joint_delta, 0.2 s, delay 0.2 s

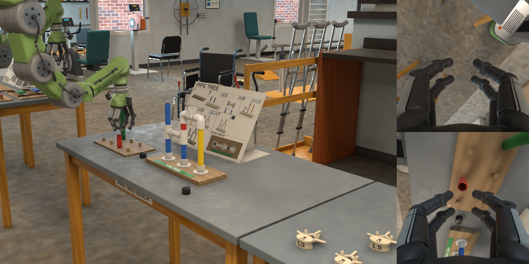R joints -17 11 25 72 126 140 130, 526 -63 957, 0 -1 -100, 97 22 0, 33, tips 18 -24 147, 18 24 147, -18 24 147, -18 -24 147. L joints 32 18 82 17 73 -162 69, 507 461 1186, 0 0 -100, -88 -47 0, 33, tips 18 25 146, 18 -25 147, -18 -24 147, -18 24 147. Torso joints 837. Base. Camera -532 -1754 1467, 64 73 -26, 75 -66 0

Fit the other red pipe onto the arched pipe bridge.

R495503482504523471527501t500499500i500500500m500500500r500500500 L500500500499500500500499t500500500i500500500m500500500r500500500 B500500500
